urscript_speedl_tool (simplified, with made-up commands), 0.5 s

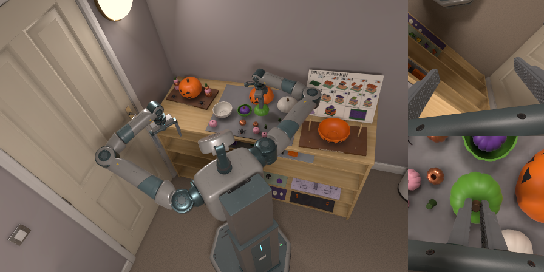R 94 1468 1406, 0 100 0, 31 0 95, 15. L -468 1288 1062, 0 100 0, -87 0 -49, 128. Base. Camera 1581, -16 76 63, 98 20 0

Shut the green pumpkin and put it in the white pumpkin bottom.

right: speedl(in_tool([0.107, 0.008, -0.053, 0.00, 0.00, 0.00]), a=5)
right: rq_move(254)
left: speedl(in_tool([0.000, 0.000, 0.000, 0.00, 0.00, 0.00]), a=5)
left: rq_move(0)
set_base([0.000, 0.000, 0.000])
